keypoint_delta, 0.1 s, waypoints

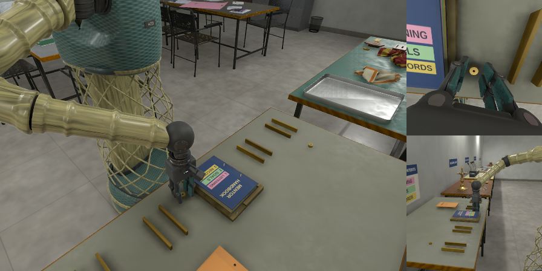R -66 626 509, 0 100 1, -80 0 -59, 34. Base. Camera 653, 0 61 79, 100 0 0

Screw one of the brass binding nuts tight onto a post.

R499506501505499502498500496 B500500500
